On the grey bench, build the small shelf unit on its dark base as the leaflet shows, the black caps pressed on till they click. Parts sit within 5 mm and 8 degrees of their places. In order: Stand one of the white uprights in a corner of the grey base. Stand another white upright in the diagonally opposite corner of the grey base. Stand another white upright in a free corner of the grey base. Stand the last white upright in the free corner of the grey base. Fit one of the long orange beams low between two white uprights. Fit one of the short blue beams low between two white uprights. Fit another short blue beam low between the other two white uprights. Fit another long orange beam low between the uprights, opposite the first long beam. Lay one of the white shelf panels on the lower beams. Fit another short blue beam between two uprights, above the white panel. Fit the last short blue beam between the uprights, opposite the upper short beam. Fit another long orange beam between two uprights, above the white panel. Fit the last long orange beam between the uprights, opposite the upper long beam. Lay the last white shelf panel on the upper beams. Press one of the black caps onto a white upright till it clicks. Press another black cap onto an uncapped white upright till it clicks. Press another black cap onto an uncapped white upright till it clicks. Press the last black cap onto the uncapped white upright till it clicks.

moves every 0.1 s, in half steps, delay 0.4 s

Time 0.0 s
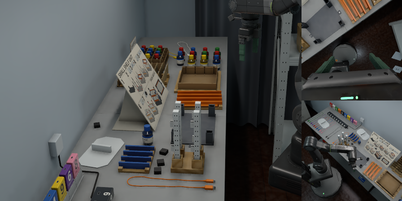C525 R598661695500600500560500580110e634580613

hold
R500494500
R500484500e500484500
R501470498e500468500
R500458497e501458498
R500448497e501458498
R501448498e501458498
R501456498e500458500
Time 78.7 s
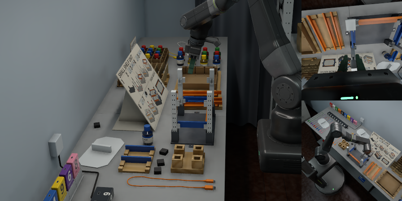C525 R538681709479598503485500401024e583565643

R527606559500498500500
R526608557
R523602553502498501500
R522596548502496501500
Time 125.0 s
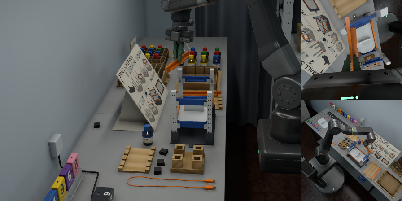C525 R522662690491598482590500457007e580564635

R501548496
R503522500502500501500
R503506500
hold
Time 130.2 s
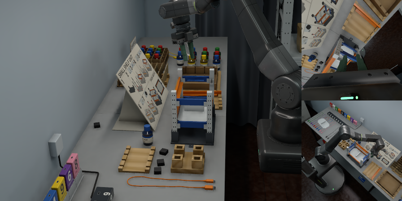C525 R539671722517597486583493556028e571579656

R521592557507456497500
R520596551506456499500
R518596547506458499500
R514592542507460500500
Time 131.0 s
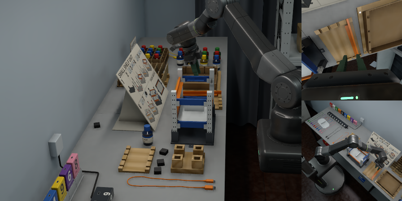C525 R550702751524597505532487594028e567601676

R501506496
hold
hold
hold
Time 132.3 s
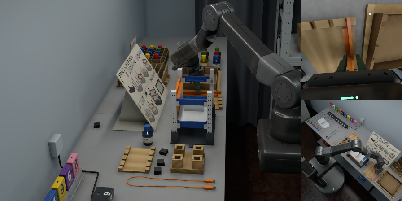C525 R552728758522597513510484598028e565613682

hold
R501498498
hold
hold
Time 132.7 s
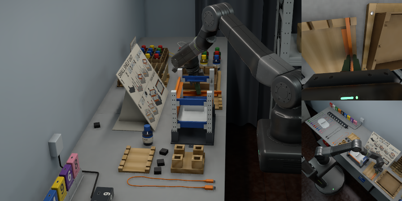C525 R552729758522596514511484598007e564614683

R501486498
R501472498
R501450498
R502434497
R502428494500504500500
R502428487497510500500
R505422472497522500500
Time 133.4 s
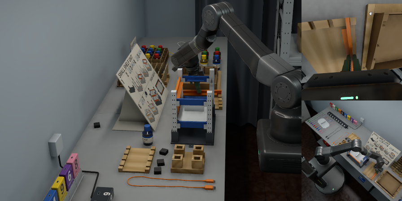C525 R552726758522596514511484598007e565612682

R508410457497534500500
R509402450496542502500
R510400448496544502500
R508402447496544502500
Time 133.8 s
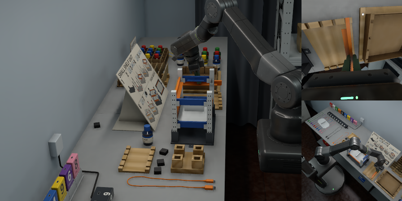C525 R552712756523597512514484598007e567604678

R508402444494546501500
R511408436494546501500
R511416429495548504500
R512428418497548505500
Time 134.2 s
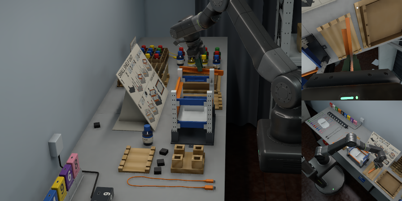C525 R553692747524597503542487590007e571591670

R514438412498550503500
R514452404498550503500
R513464399497548505500
R515478393497546505500
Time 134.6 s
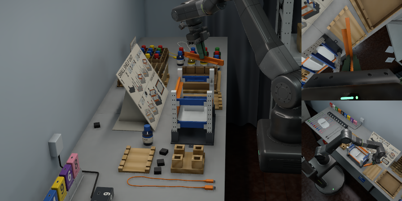C525 R555673734521597493570490571007e577578660

R514488390497546505500
R514498390497546505500
R514508390498544503500
R515520393499542504500
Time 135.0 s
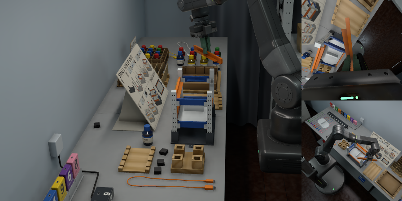C525 R557663716515598486589493545007e585566646

R513534399499540504500
R510552424499530504500
R506566453499518502500
R503562478500508500500
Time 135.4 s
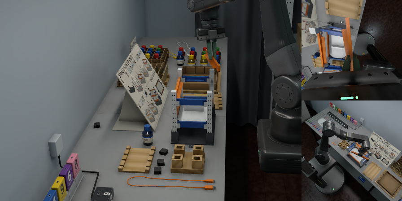C525 R560662690504598480600497508007e594557631

R500548493500502500500
R501526498
hold
hold
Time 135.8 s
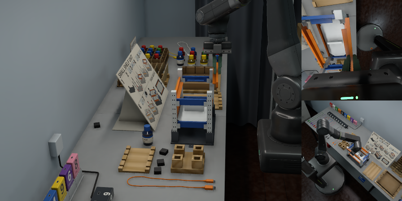C525 R563673674497598480599500485007e598555624

hold
hold
hold
hold
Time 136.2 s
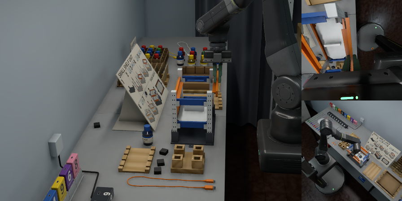C525 R563680673497598480599500484007e595556627

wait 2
R494500501500504500500
R487502505499508502500
R485504504500508503500
R487504501502506501500
R491502496500504500500
R492500494
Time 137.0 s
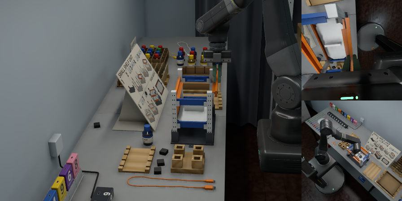C525 R562680673497598480598500483007e595556627

R491500496500498500500
R487502498500494500500
R487506501500492500500
R490510503500492500500
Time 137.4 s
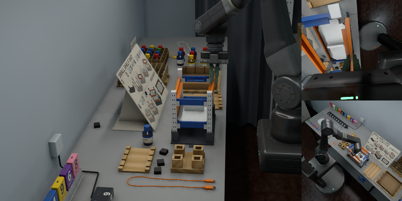C525 R559681674495598480598501478007e593557628

R493516503
R497522500
R501524498
R501520498
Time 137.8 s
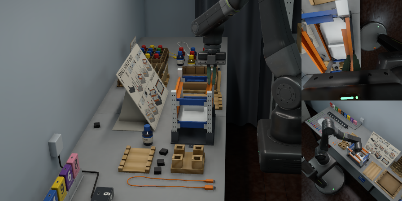C525 R556682674496598479599500483007e591558629

R501510498
hold
hold
R501502498500500500517
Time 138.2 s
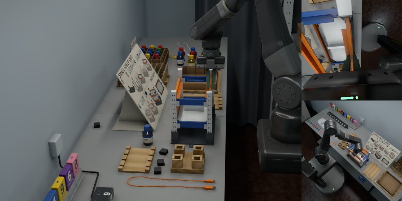C525 R556687674496598479599500484007e588560632

hold
hold
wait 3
R502488497
R502468497
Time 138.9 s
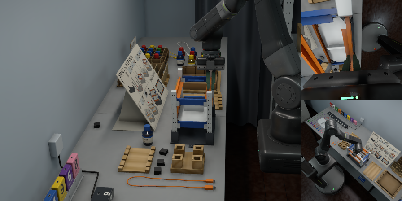C525 R556688675496598479599500484007e587560633

R499446494502498501500
R496428488502492501500
R491428464503486500520
R481442430503480500500
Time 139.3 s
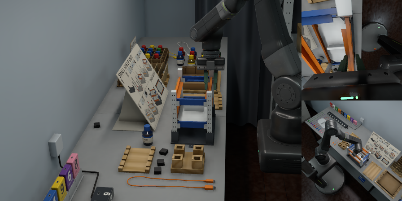C525 R556687674496598479599500484024e588560633

R472462402503478500500
R465480390503478500500
R465492384503478500500
R463498383502478501500
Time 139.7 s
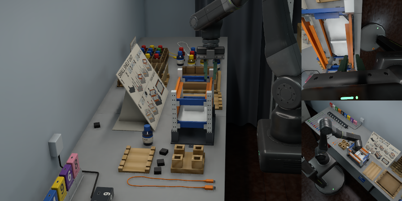C525 R555674671497598480599501489024e595555624

R463500383502478501500
R463504383502478501500
R463508383502478501500
R463512383502478501500
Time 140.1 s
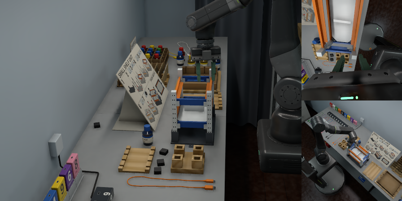C525 R548669649501599483600500506044e601552610

R463514383502480501500
R462518385502480501500
R462520385502478501500
R462524385500478503500
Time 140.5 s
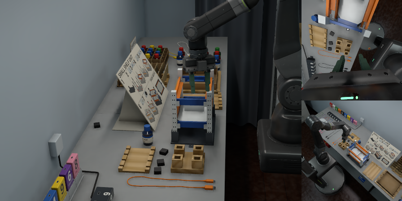C525 R540669624503599486597500523044e603551603

R462526385500478503500
R462528387502478501500
R462530387502480501500
R462530387500480503500
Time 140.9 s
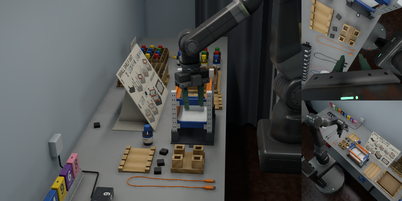C525 R531673599505599489592499538044e597552598

R463530386500478503500
R462530387500478503500
R462530387500478503500
R462530387500480503500
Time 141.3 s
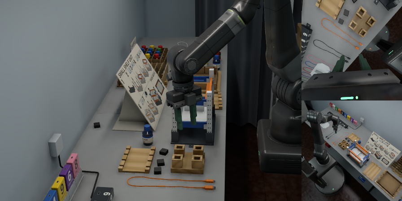C525 R523679574506600492585499553044e586556587

R462530387500480503500
R462530387500478503500
R462530387500478503500
R463530390500478503500
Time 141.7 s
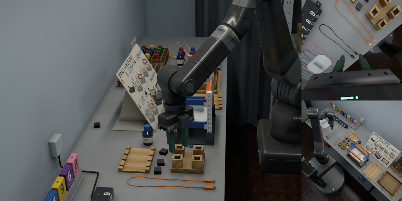C525 R515685549505600495575500566044e576562574

R463528390500478503500
R464528389500480503500
R464528389500480503500
R464530391500478503500
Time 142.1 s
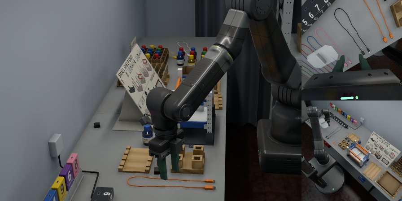C525 R508691528504600497565499576044e568573558

R464534391500478503500
R465540394499478504500
R470552408499478504500
R478566428499478504500
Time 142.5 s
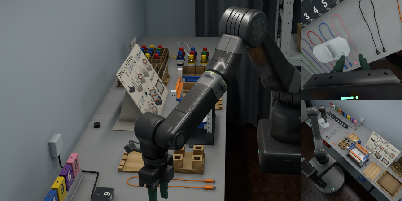C525 R498698500503600499550499586044e561587542

R485568455499484502500
R493556483499490502500
R498536499
hold
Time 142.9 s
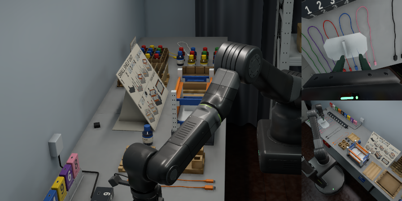C525 R491707477501600501535499594044e556608528

hold
R503498502
hold
hold
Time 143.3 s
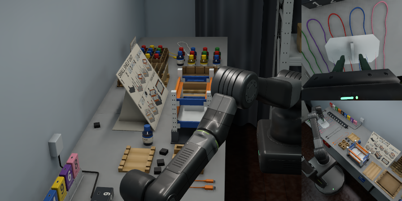C525 R488720471500600501527499596044e554620523

hold
hold
hold
R502498504
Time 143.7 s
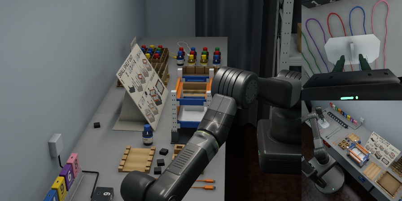C525 R489720471500600500527500596044e554620523

hold
R502496504
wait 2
R502510501
R503526502
R505540503
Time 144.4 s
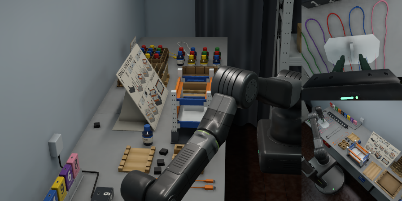C525 R489720471500600500527500596044e554620523

R505546503
R505542503
R502530504499498502460
R502516504499498502460
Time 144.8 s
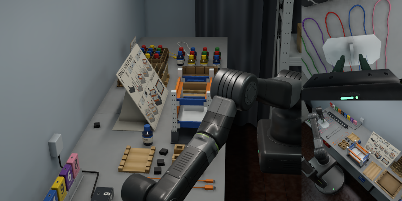C525 R489724472500600500527500596044e553621523

R502506501500500500460
R503500502500500500464
hold
R502498501
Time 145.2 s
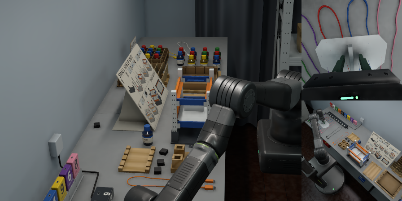C525 R489732472500600500526500596044e552626521

hold
hold
hold
R502476501
R503452502
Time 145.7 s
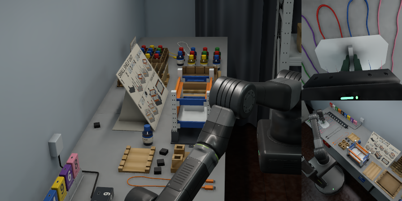C525 R489733472500600500526500596011e552626521

R504414508
R506392519
R512388548
R520404578500498500500
R524422601
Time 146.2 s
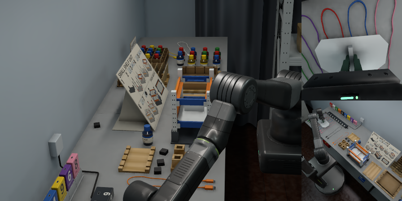C525 R489726472500600500526500596011e553623522

R528440613501498498500
R530454620501498498500
R531462622
R531466625500498500500
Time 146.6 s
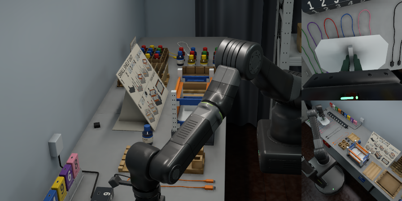C525 R492704484499600500525501597011e557603531

R531468625
R530468624
R530466624503498500500
R531466625
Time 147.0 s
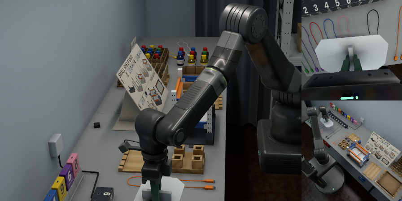C525 R498695510500600499524501597011e562583546

R530468624500498500500
R530468624
R530466624
R530466624503498500500
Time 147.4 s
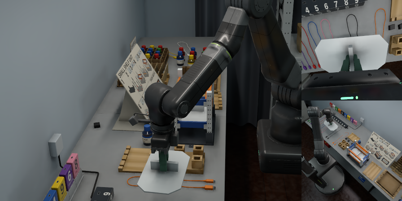C525 R504689534500600500523500597011e569570562

R530468624
R530468624501498498500
R529468626500498500500
R530470627
